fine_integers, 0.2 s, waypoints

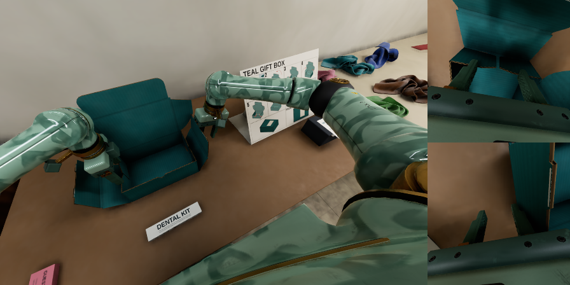R 517 -168 79, 0 24 -97, -3 97 24, 45. L 497 157 86, 1 -2 -100, 100 4 1, 73. Base. Head -25 52. Camera 156 -32 526, 56 -26 -79, -42 -91 0
51702,-16834,7854,-498,31128,3783,4534,49653,15726,8565,21685,22496,-107,7316,0,0,0,-4355,9080

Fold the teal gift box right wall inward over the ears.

51810,-14569,9307,-472,31230,3627,4545,49638,15815,7335,21780,22587,-254,7464,6,42,3,-4333,9077
